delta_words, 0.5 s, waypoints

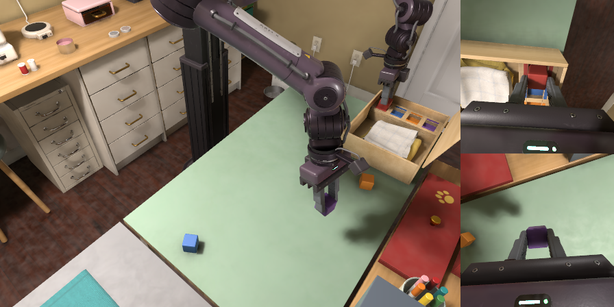R 214 613 441, 17 96 -22, -79 0 -61, 33. L 525 673 911, 11 99 -8, 65 0 76, 33. Base. Camera 759, -1 72 70, 100 1 0

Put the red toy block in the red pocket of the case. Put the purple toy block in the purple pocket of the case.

R right 0 cw 1 close 33 L left 1 down 8 tipaway 0 open 15 B500500500
